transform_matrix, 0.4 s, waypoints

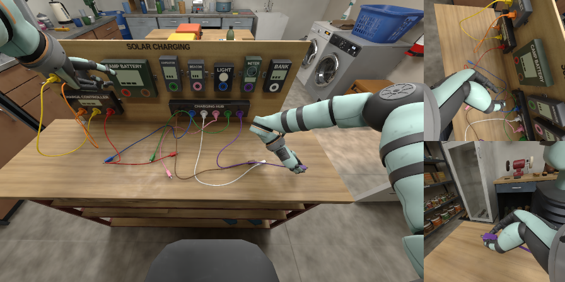R 395 -318 58, -3 -79 -62, -100 5 0, 4, tips 13 26 104, 13 50 105, 6 37 56. L 498 262 330, 70 -55 -45, 0 -64 77, 11, tips 13 -23 104, 13 -56 105, 6 -36 63. Base. Head 0 42. Camera 142 1 504, 64 0 -76, 0 -100 0
right matrix: -0.032 -0.999 -0.035 0.395 -0.618 0.047 -0.785 -0.318 0.786 -0.004 -0.618 0.058; gripper: 0.004; thumb: 0.013 0.026 0.104; index: 0.013 0.050 0.105; middle: 0.006 0.037 0.056
left matrix: 0.715 -0.004 0.699 0.498 0.536 -0.639 -0.552 0.262 0.449 0.769 -0.455 0.330; gripper: 0.011; thumb: 0.013 -0.023 0.104; index: 0.013 -0.056 0.105; middle: 0.006 -0.036 0.063
base: 0.000 0.000 0.000
head: 0.001 0.741

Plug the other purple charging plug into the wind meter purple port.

right matrix: -0.033 -0.999 -0.039 0.396 -0.617 0.051 -0.785 -0.307 0.786 -0.002 -0.618 0.119; gripper: 0.000; thumb: 0.016 0.048 0.096; index: 0.017 0.030 0.096; middle: 0.006 0.038 0.053
left matrix: 0.715 -0.005 0.699 0.497 0.535 -0.639 -0.552 0.262 0.449 0.769 -0.455 0.331; thumb: 0.013 -0.022 0.105; index: 0.013 -0.056 0.106
